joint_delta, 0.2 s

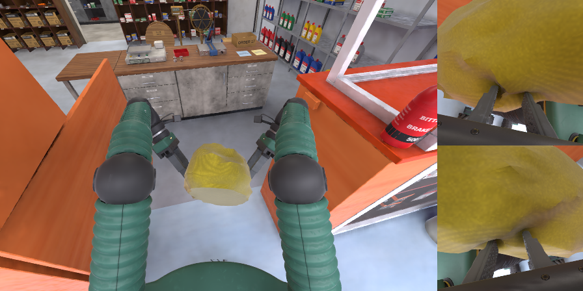R joints -22 40 -44 76 -131 -113 78, 453 -103 990, -43 54 -73, 86 0 -51, 43. L joints -16 37 -35 76 -135 -110 81, 457 110 991, -41 -54 -73, -87 -2 50, 42. Torso joints 510. Base. Head 0 47. Camera 114 0 1497, 68 0 -73, 0 -100 0

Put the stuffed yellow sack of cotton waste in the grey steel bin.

R491490503517515511501496 L494495506513515504502497 B557502508
